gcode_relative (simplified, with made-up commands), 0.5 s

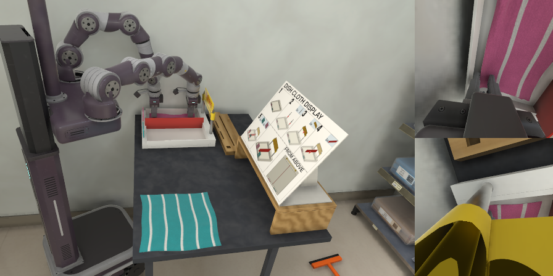R 607 44 27, 6 16 -99, -42 -89 -17, 14. L 432 131 28, 8 16 -98, -41 -89 -18, 20. Base. Camera -243 -1150 767, 55 66 -52, 80 -59 9

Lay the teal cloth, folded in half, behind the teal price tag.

T1 G91 G1 X0.3 Y-1.0 Z24.3 A0.0 B0.0 C0.0 S20.4
T2 G91 G1 X-0.6 Y-0.5 Z24.1 A-0.1 B0.2 C0.0 S20.5
